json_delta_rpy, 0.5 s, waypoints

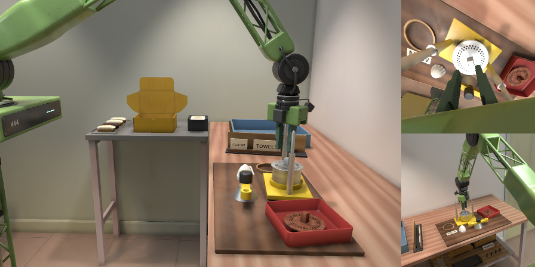R 954 16 958, 0 0 -100, 65 -76 0, 30. Base. Camera 734 -918 1237, -4 97 -24, 100 4 0

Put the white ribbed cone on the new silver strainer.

{"arm": {"position": {"x": -91.4, "y": 62.0, "z": -4.2}, "rotation": {"roll": 0.1, "pitch": -0.3, "yaw": -0.4}, "grip": 0.65}, "base": {"forward": 0.1, "left": -0.4, "turn_left": 0.0}}
